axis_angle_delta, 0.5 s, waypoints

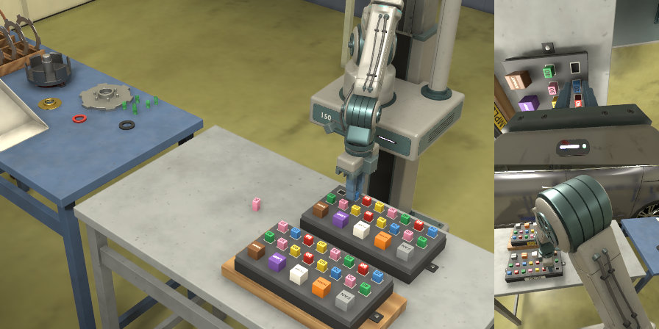R 473 212 61, 0 0 -100, -100 4 0, 22. Camera 1736 888 1107, -64 -51 -57, -62 78 0

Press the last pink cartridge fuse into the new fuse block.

position: 1.3 -1.8 2.9; rotation: 0.00 0.00 1.00 9.1
